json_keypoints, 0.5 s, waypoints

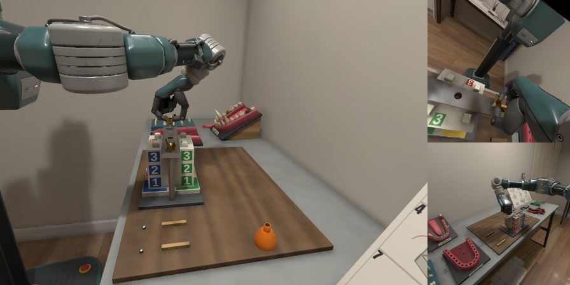R 480 -162 985, -1 0 -100, -92 40 0, 5, tips 17 30 106, 19 56 108, 6 44 64, -10 43 58, -21 41 52. Camera 378 -785 1151, 34 88 -34, 94 -35 5
{"arm": {"points": [481.2, -161.4, 1105.1, 492.0, -166.9, 985.1, 468.9, -156.9, 985.2], "thumb": [17.1, 29.9, 106.3], "index": [18.6, 56.0, 107.6], "middle": [6.5, 44.2, 64.3], "ring": [-9.8, 42.6, 57.7], "little": [-21.4, 40.9, 52.3]}}

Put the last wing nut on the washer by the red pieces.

{"arm": {"points": [480.2, -161.1, 1097.7, 489.3, -165.8, 977.7, 469.7, -157.3, 977.8], "thumb": [17.1, 31.9, 105.2], "index": [19.4, 52.1, 105.7], "middle": [6.5, 44.2, 64.5], "ring": [-9.8, 42.7, 57.7], "little": [-21.8, 41.9, 51.8]}}
